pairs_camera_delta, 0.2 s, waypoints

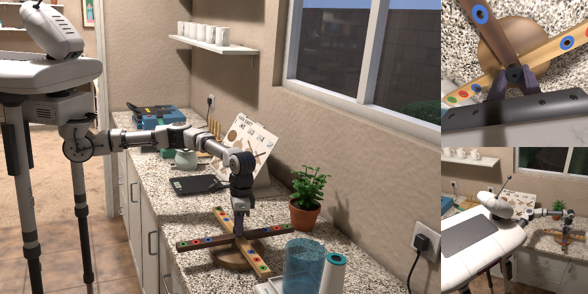R 56 259 1251, -4 94 33, -8 -33 94, 31. Base. Camera 1626, 4 -94 -33

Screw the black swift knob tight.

position x=+2 y=+2 z=+1 rotation rx=-1.1 ry=+26.0 rz=+9.0 grip=-30 | base forward=+0 left=+0 turn_left=+0.0
